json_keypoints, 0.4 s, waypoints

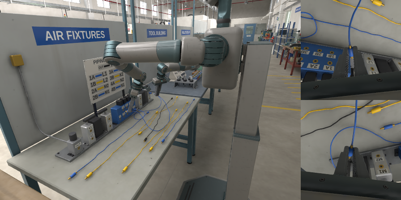R 583 -289 959, 31 -17 -94, 47 88 0, 13. L 617 92 959, 31 14 -94, -40 91 0, 13. Base. Camera -47 1017 1448, 44 -83 -35, -89 -45 -5
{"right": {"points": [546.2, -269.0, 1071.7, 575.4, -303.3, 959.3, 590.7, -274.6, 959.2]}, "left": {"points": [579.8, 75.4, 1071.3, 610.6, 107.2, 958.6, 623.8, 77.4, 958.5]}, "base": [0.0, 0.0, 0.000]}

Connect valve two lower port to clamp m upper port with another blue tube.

{"right": {"points": [594.5, -228.9, 1069.6, 635.8, -242.9, 957.4, 637.7, -222.6, 957.4]}, "left": {"points": [603.1, 2.2, 1030.3, 644.0, 13.0, 917.5, 645.0, -7.0, 917.7]}, "base": [-0.1, -0.1, 0.000]}
